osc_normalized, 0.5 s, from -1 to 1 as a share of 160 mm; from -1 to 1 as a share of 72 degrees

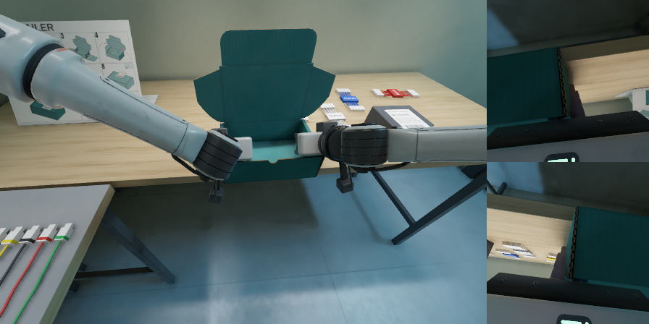R 586 -163 804, 79 9 -61, -10 99 0, 9. L 558 65 802, 78 8 -62, -10 99 0, 9. Base. Head 1 46. Camera 149 0 1160, 70 1 -72, 2 -100 0

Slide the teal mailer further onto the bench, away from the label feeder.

[0.239, 0.334, -0.002, 0.001, -0.002, -0.006, 0.88, 0.248, 0.329, 0.000, -0.001, 0.000, -0.004, 0.88, 0.000, 0.000, 0.000, 0.000, 0.000]
